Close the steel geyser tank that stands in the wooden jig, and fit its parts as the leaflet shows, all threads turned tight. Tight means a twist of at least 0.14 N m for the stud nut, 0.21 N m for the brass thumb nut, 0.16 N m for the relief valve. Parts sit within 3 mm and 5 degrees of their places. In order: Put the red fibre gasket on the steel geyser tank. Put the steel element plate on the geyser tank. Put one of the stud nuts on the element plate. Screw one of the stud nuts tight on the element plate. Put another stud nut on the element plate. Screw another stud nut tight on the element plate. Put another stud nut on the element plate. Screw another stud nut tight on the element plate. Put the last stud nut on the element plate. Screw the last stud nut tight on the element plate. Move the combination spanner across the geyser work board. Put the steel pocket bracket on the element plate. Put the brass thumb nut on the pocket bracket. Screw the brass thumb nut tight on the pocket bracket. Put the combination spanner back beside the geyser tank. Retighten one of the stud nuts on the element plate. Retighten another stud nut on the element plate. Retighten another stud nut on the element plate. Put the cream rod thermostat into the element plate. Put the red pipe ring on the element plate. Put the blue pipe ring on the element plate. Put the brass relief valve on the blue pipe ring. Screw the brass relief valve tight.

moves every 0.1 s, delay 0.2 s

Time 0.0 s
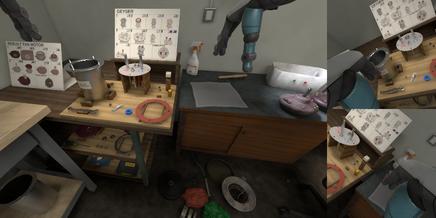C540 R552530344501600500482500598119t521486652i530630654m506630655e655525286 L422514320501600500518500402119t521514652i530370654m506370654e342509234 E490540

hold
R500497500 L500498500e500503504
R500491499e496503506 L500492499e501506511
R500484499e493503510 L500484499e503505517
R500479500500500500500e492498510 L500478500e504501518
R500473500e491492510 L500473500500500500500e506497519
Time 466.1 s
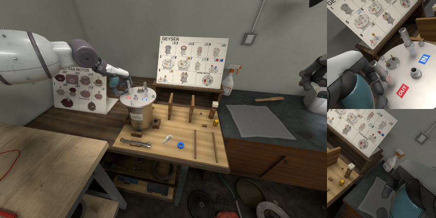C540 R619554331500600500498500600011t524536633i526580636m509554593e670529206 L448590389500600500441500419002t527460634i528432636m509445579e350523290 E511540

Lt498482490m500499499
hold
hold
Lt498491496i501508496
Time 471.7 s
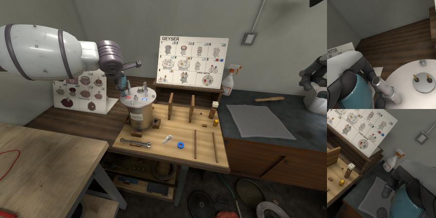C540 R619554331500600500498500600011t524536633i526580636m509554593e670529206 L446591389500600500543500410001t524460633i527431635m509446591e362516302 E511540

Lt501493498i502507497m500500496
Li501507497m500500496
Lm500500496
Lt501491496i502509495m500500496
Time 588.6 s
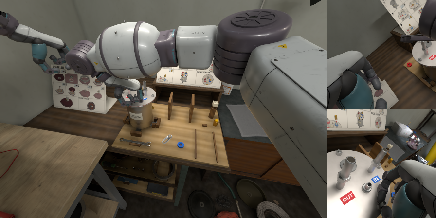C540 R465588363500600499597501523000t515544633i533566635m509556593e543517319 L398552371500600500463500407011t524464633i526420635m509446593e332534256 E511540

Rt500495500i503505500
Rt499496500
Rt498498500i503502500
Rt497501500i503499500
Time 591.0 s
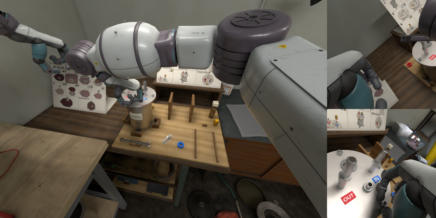C540 R465588363500600499597501523000t514542633i537569636m509556593e543517319 L398552370500600500463500407011t524464633i526420635m509446593e332534255 E511540

hold
Rt500503500i499498500
Rt503505499i498495499
Rt505506499i496493499
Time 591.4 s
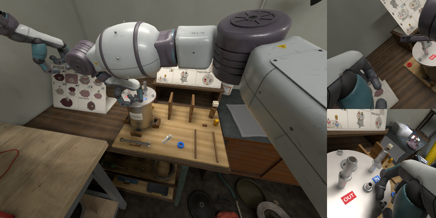C540 R465588363500600499597500523000t512542633i538569635m509556593e543517319 L398552371500600500463500407011t524464633i526420635m509446593e332534255 E511540

Rt506505499
Ri497496499
hold
hold
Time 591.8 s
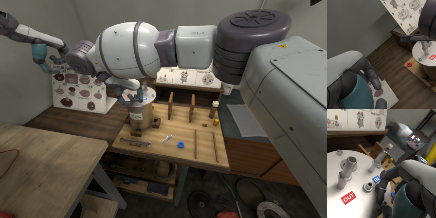C540 R465588363500600499597500523000t514546633i536565636m509556593e543517319 L398552371500600500463500407011t524464633i526420635m509446593e332534255 E511540

hold
Rt505503499
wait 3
Rt504504498
Rt502502499i499498498
Rt499498500i502502499
Rt497497500i503503500
Rt499495500i501504500
Rt503494500i497505500
Rt508495500i493505500
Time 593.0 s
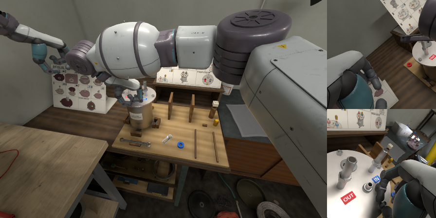C540 R465588363500600499597501523000t512543633i537567636m509556593e543517319 L398552371500600500463500407011t524464633i526420635m509446593e332534255 E511540

Rt510497500i492504500
Rt499501500i501500500
Rt500501500i500502500m500499500
Rt503501500i496504500
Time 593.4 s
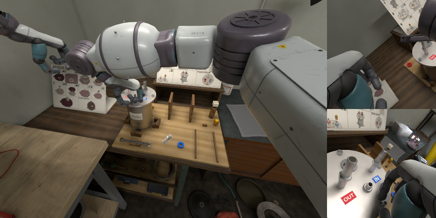C540 R465588363500600499597501523006t521538633i530573636m509556593e543517319 L398552371500600500463500407011t524464633i526420635m509446593e332534255 E511540

Rt506500500
Rt504501500
R500500500500496500500t501497500i498504500
R500500500501491500500
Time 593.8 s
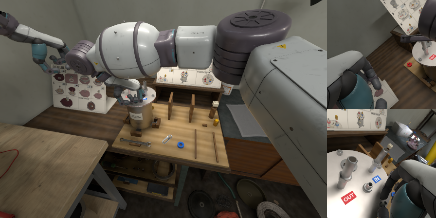C540 R465588363500600499597500523007t523539634i527577636m509555593e543517319 L398552371500600500463500407011t524464633i526420635m509446593e332534255 E511540

R500500500501487500500
R500500500500485500500
R500500500500483500500
R501500501500482500500
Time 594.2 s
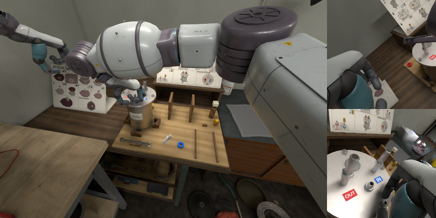C540 R465588363500600500593500536011t524536633i526580636m509555593e546515319 L398552371500600500463500407011t524464633i526420635m509446593e332534255 E511540

R501499500500483500500
R500499500500484500500e517506501
R500500501501486500500e516515503
R501501501500488501500
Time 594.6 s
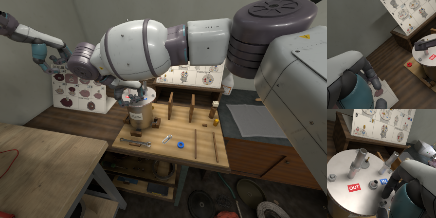C540 R465588363500600500583500556011t524536633i526580636m509555593e550513318 L398552371500600500463500407011t524464633i526420635m509446593e332534255 E511540

R501500501500490501500
R500500500500492500500
hold
hold
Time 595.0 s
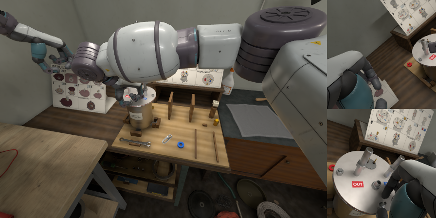C540 R465588363500600500570500572011t524536633i526580636m509555593e557515318 L398551370500600500463500407011t524464633i526420635m509446593e332534255 E511540

R500500500
hold
hold
R500502500
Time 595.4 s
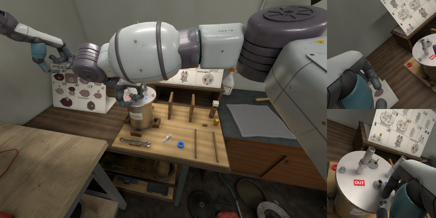C540 R465588363500600500568500573011t524536633i526580636m509555593e557515318 L398551370500600500463500407011t524464633i526420635m509446593e332534255 E511540

R499504501
R499505501
R500505500
R500500500
hold
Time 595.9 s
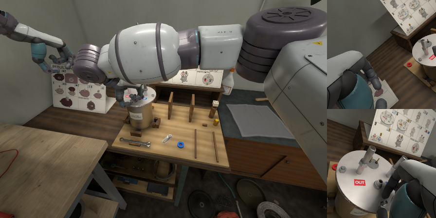C540 R465589363500600500568500573011t524536633i526580635m509555593e557516319 L398551370500600500463500407011t524464633i526420635m509446593e332534256 E511540

Ri500501500
hold
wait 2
R501499501t500503500i500497500
R502499502t500505500i500495501
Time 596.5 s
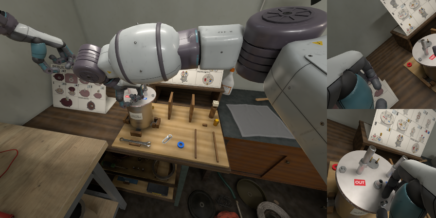C540 R465589363500600500568500573012t524536634i526581635m509555593e557516319 L398551370500600500463500407011t524464633i526420635m509446593e332534255 E511540

hold
Rt501499500i501495500
Ri501494499
R501500501i501494499
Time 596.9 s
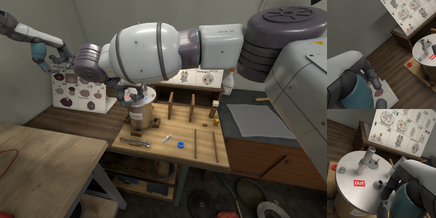C540 R466588364500600500568500573007t524538634i526575636m509555593e557516319 L398551370500600500463500407011t524464633i526420635m509446593e332534256 E511540

Ri500495500
Rt500500499i500495500
Ri501495500
R500500500500499500500t500507498i500498498m500500499
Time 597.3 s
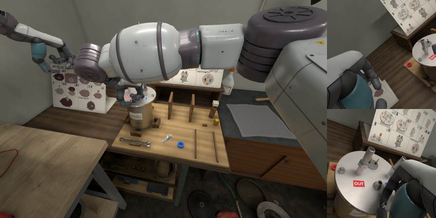C540 R466588364500600500568500573005t524536634i527568635m509555592e557516319 L398551370500600500463500407011t524464633i526420635m509446593e332534255 E511540

Rt501513496i502493495m500500496
Rt502518493i503488492
Rt502514494i502490494m500500496
Rt502516493i503487492m500500496
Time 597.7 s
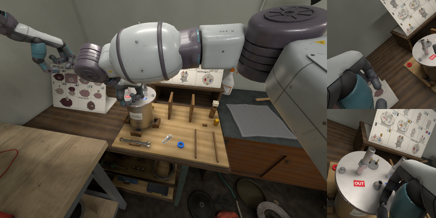C540 R466588364500600500568500574002t524539633i528567635m509555589e557516319 L398551370500600500463500407011t524464633i526420635m509446593e332534256 E511540

Rt502517493m500500496
Ri503486492m500500496
hold
Rt502517492m500500496
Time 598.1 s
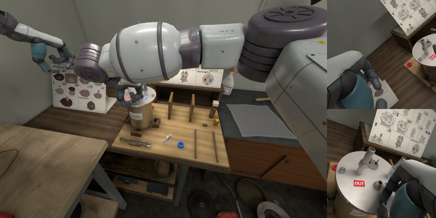C540 R466588364500600500568500574002t524539634i527567635m509555584e557516319 L398551370500600500463500407011t524464633i526420635m509446593e332534256 E511540

R500501500
Rm500500497
hold
hold
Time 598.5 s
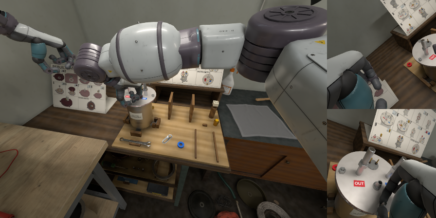C540 R466588364500600500568500573002t524539634i527567635m509555580e557516319 L398551370500600500463500407011t524464633i526420635m509446593e332534255 E511540

R500501500500507500500
R500501499500514500500
R500501499500517500500
R500501499500517500500
R500501499500517500500
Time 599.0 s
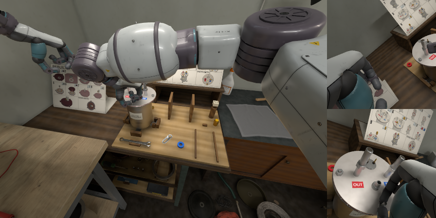C540 R466588363500600500577500564001t523539634i528567635m509555579e553517319 L398551370500600500463500407011t524464633i526420635m509446593e332534255 E511540

R500501499500517500500
R500501499500517500500
R500502499500517500500
R499502499500517500500e485500500
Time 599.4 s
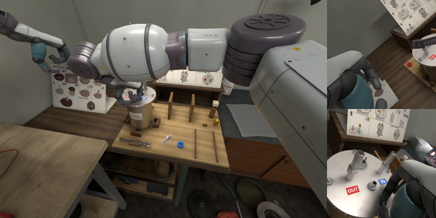C540 R465588363499600501590500543001t522540633i528567635m509555579e548519320 L398551370500600500463500407011t524464633i526420635m509446593e332534255 E511540

R499501499500518500500t506517492m500501499e484492498 Le500500500
R499501499500518499500e483490497
R499501499499517499500e484491497
R499501500499517500500e486491497
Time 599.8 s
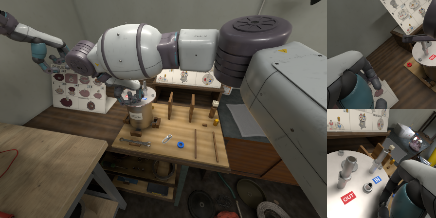C540 R465588363499600501597500522001t522540633i528567635m509555579e544519319 L398551370500600500463500407011t524464633i526420635m509446593e332534256 E511540

R499501500500517500500e488493497
R499501500500513500500
R499502501500508500500e494499499
R500500501500499500500e501500500
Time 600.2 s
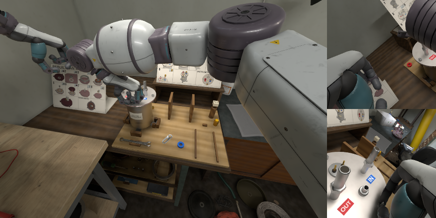C540 R465588362500600501600500496001t522540633i528567635m509556579e537515318 L398551370500600500463500407011t524464633i526420635m509446593e332534256 E511540

Re503500500
hold
hold
hold
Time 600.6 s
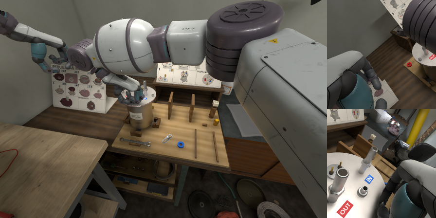C540 R465588362500600500600500495001t522540634i528567636m509556578e538515318 L398551370500600500463500407011t524464633i526420635m509446593e332534255 E511540

R499501500500509500500e494496498
R499501500500516500500e488496498
R499501500500512500500
hold
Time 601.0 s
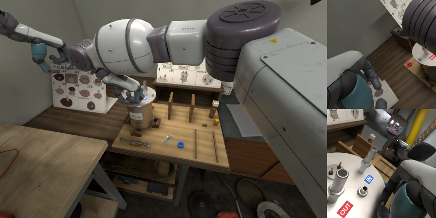C540 R465588362500600501599500488001t522540634i528567636m509556578e535513317 L398551370500600500463500407011t524464633i526420635m509446593e332534256 E511540

hold
hold
R500501501500509500500e493497499
R500501500500516500500
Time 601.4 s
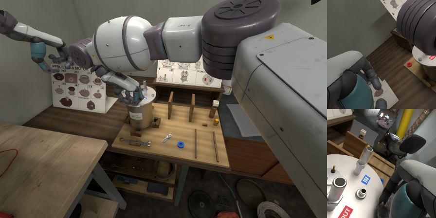C540 R465587362500600501598500481001t522540634i528567636m509556578e535513317 L398551370500600500463500407011t524464633i526420635m509446593e332534256 E511540

R500501500500512500500
Rt507517491
hold
hold
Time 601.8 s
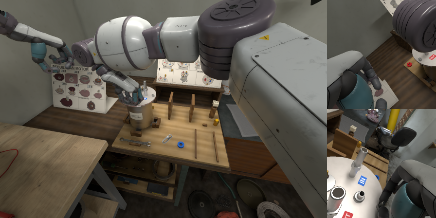C540 R465588361500600501594500467001t521540634i528567636m509556578e534513317 L398551370500600500463500407011t524464633i526420635m509446593e332534256 E511540

R500501501499507500500e493497499
R499501500499513500500 L500501501
R500501501500510500500
hold
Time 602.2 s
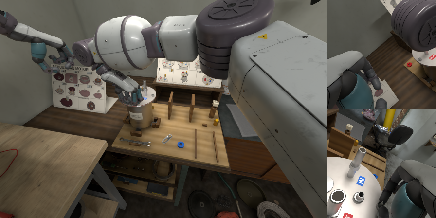C540 R464587361500600500591500459001t522540634i528567635m509556578e532513317 L398551370500600500463500407011t524464633i526420635m509446593e332534256 E511540

hold
R500500501500500500500
hold
hold
hold
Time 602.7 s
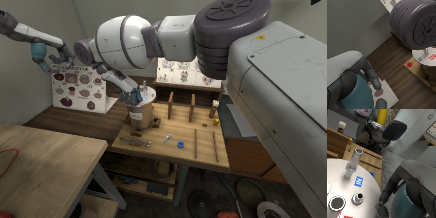C540 R464587361500600501590500457001t523540634i528567635m509556578e532513317 L398551370500600500463500407011t524464633i526420635m509446593e332534256 E511540

R500500500
Rt507517491i503487492
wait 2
Rt506516492
R501500502t502508497i501494497
R502500503500501500500t499500500i500499500
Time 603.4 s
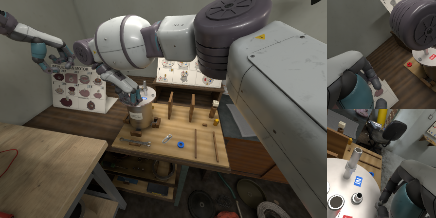C540 R464587361500600501590500457001t524540634i528567635m509556578e532513317 L398551370500600500463500407011t524464633i526420635m509446593e332534256 E511540

Rt500499500i500501500
hold
Rt501498500i500502500
Rt501498500i500502500
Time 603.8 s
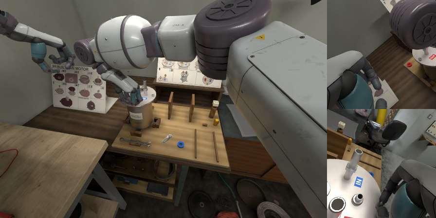C540 R464587361500600501590500456003t523539634i527568635m509556578e532513317 L398551370500600500463500407011t524464633i526420635m509446593e332534255 E511540

R500501500t501494500i499506500m500500501
Rt501492500i499511500m500499507
Rt500495499
Rt500500499i499506500m500500507
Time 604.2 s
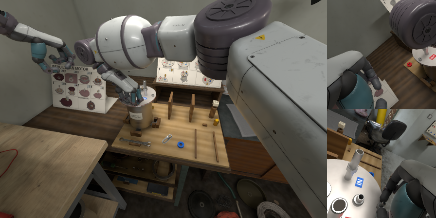C540 R464588361500600501590500456009t524535634i527572635m509556579e532513317 L398551370500600500463500407011t524464633i526420635m509446593e332534255 E511540

Rt500503500m500500507
Rt500504500m499500506
Rt500503500m499499504
Rm500500502
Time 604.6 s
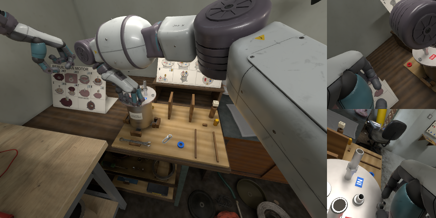C540 R464588361500600501590500456013t524534633i526580635m509555591e532513317 L398551370500600500463500407011t524464633i526420635m509446593e332534255 E511540

hold
Rm500500501
hold
R500500500500497500500
R500500500500493500500
R501500501500489499500
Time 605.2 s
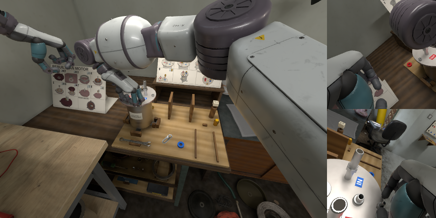C540 R464588361500600501590500456011t524536633i526580635m508554593e532513317 L398551370500600500463500407011t524464633i526420635m509446593e332534255 E511540

R501499501500486499500e504501501
R500500500500483500500
R500500500500482500500e509500501
R501500500500482500500e510502502
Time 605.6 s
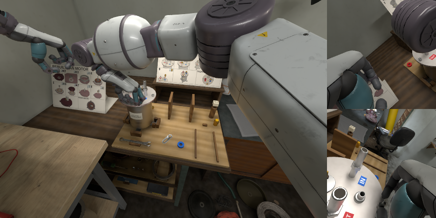C540 R465587362501600500595499470011t524536633i526580635m508554593e533512317 L398551370500600500463500407011t524464633i526420635m509446593e332534255 E511540

R501500500500482500500e513503502
R501499501500482500500
R500500500500482500500e510499501
R500500500500482500500e513507503
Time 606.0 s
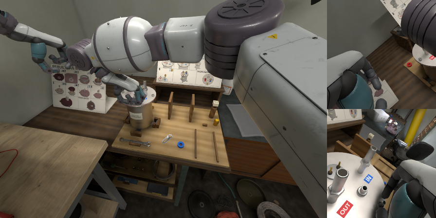C540 R465587362500600500600500499011t524536633i526580635m508554593e538513317 L398551370500600500463500407011t524464633i526420635m509446593e332534255 E511540

R501500500500482500500
R501501501500482500500
R501500501501482500500
R500500500501483500500
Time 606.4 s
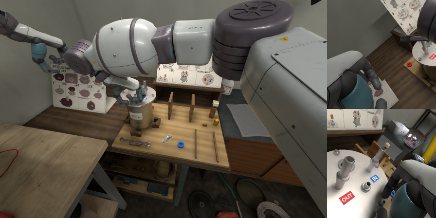C540 R465587362501600500597500526011t524536633i526580635m508554593e543513318 L398551370500600500463500407011t524464633i526420635m509446593e332534255 E511540

R500499500500482500500e515502501
R501499500500482500500e520512503
R501501501500483501500
R501501501500485501500
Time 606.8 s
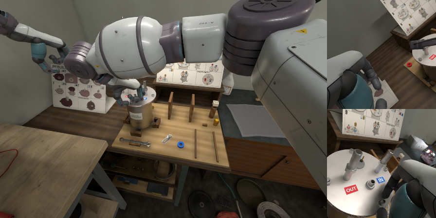C540 R465587362501600500586499551011t524536633i526580635m508554593e550513318 L398551370500600500463500407011t524464633i526420635m509446593e332534256 E511540

R501499500500487500500
R500499499500489500500
R500500500500491500500
R500501501500494500500
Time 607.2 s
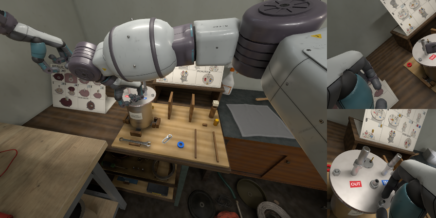C540 R465587362501600500575500566011t524536633i526580635m508554593e554513318 L398551370500600500463500407011t524464633i526420635m509446593e332534255 E511540

hold
R500500500
hold
Ri500499500
